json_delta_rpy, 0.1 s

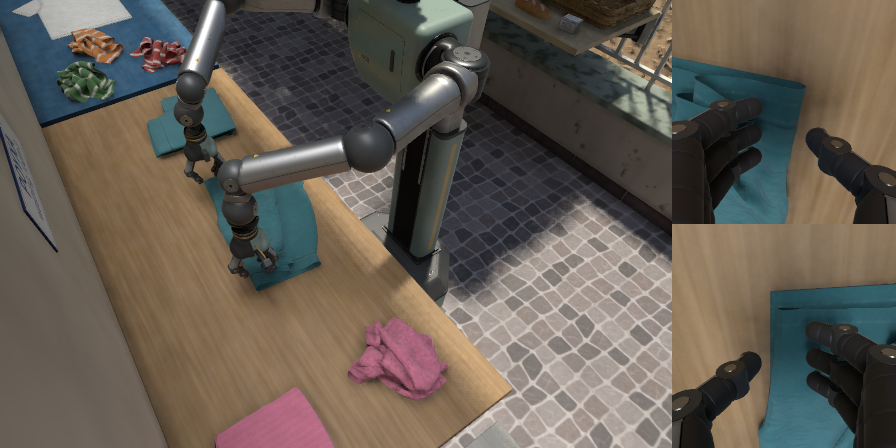R 617 -186 901, 0 0 -100, -100 1 0, 35, tips 0 -27 145, 23 25 147, 0 25 147, -23 25 147. L 657 194 901, 0 0 -100, 100 -1 0, 35, tips 0 27 145, 23 -25 146, 0 -26 147, -23 -25 147. Base. Camera 856 879 1898, -35 -53 -77, -83 56 -1

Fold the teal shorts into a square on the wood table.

{"right": {"position": {"x": -0.9, "y": 0.4, "z": -2.0}}, "left": {"position": {"x": 0.1, "y": -0.2, "z": -2.0}, "grip": 0.28}}
